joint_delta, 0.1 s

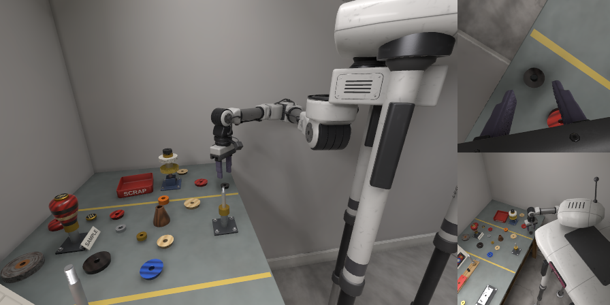R joints 61 91 -86 132 -87 92 76, 593 29 67, 0 -1 -100, 8 100 -1, 51. Torso joints 635. Base. Camera 192 670 421, 48 -81 -33, -87 -50 -2

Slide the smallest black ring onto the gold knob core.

R500498495501495497500500 B500500500
